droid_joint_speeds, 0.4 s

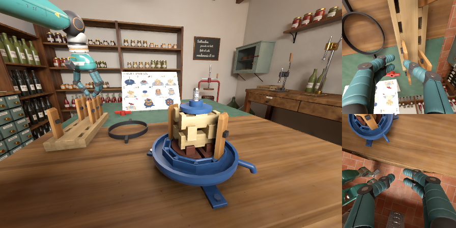R joints 87 86 -68 118 -75 65 -93, 440 -217 203, 21 34 -92, 82 -58 -3, 17, tips 0 -18 146, 12 17 147, -12 17 147. L joints 92 82 -88 62 -80 76 113, 542 562 173, 17 11 -98, -40 92 4, 17, tips 0 18 146, 12 -17 147, -12 -17 147. Torso joints 481. Base. Head 24 17. Camera 193 38 241, 87 39 -30, 41 -91 0

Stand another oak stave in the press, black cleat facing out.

[0.00, 0.00, 0.00, 0.00, 0.00, 0.00, 0.00, 0.86, 0.000, 0.000, 0.000, 0.000, 0.000, 0.000, 0.000, 0.000, 0.000, -0.02, -0.09, -0.02, -0.26, -0.02, 0.06, 0.35, 0.86, 0.000, 0.000, 0.000, 0.000, 0.000, 0.000, 0.000, 0.000, 0.000, 0.000, 0.000, 0.000, 0.000, 0.00, 0.00]
